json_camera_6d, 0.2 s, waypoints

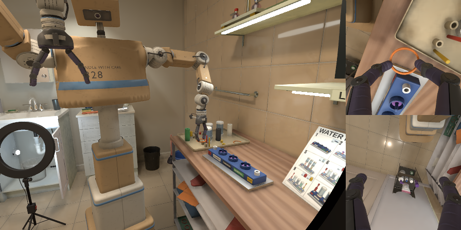R -350 -109 587, 2 98 22, 86 -13 50, 126, tips 0 -74 146, 0 74 147. L 172 141 1137, 2 98 21, 66 -18 73, 39, tips 0 28 146, 0 -27 146. Base. Camera 1286, -2 -98 -22
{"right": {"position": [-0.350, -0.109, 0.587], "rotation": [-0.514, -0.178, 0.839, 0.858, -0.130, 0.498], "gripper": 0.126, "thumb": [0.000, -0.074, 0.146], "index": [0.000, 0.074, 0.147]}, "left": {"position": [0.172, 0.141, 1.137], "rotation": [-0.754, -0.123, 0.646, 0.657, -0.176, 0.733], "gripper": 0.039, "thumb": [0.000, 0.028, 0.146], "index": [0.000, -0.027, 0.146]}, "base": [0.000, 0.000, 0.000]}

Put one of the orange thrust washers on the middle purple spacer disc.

{"right": {"position": [-0.350, -0.109, 0.587], "rotation": [-0.514, -0.177, 0.839, 0.858, -0.130, 0.498], "gripper": 0.126, "thumb": [0.000, -0.074, 0.146], "index": [0.000, 0.074, 0.147]}, "left": {"position": [0.197, 0.144, 1.089], "rotation": [-0.759, -0.123, 0.639, 0.650, -0.178, 0.738], "gripper": 0.024, "thumb": [0.000, 0.019, 0.144], "index": [0.000, -0.014, 0.143]}, "base": [0.000, 0.000, 0.000]}
